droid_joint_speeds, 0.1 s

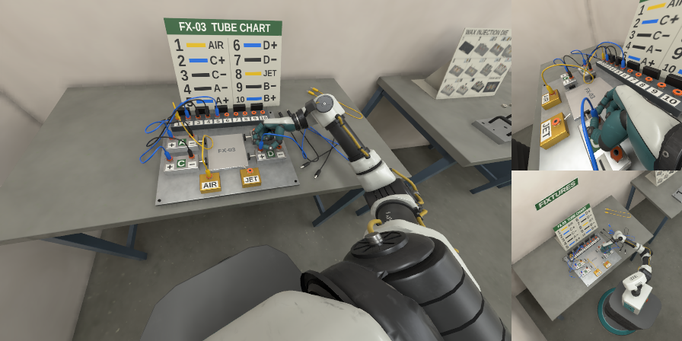R joints 22 54 107 107 -76 6, 459 -251 47, -33 67 -66, 88 48 4, 2, tips 21 34 106, 18 58 108, 6 46 62, -10 43 56, -22 42 50. Torso joints 208. Base. Head -27 48. Camera 140 -39 487, 46 -30 -83, -45 -89 7

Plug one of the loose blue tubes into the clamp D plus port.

[0.03, 0.05, 0.01, 0.06, 0.02, 0.02, 1.00, 0.001, -0.119, 0.075, -0.025, 0.096, 0.070, 0.000, 0.000, 0.000, 0.000, 0.000, 0.000, 0.000, 0.000, 0.000, 0.000, 0.000, 0.000, 0.00, 0.00, 0.00]
